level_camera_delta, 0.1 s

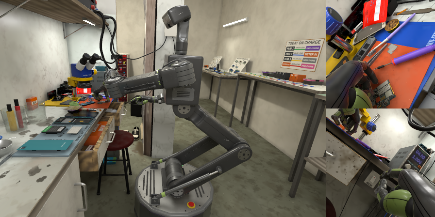R -194 434 1417, -70 70 -9, -70 -71 -9, 0, tips 33 78 95, 29 110 121, 6 40 64, -10 38 59, -22 38 54. L -394 348 1172, 0 100 1, 93 0 -38, 29, tips 16 -16 107, 16 -77 108, 6 -44 74, -10 -40 66, -21 -39 60. Base. Camera 1071, 2 30 95, 100 -5 0

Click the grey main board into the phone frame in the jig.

R500500500t500499500i500500500m500500501r500500500l500500500 L500503500500500500499t500500500i500500500m500500501r500500501l499500500
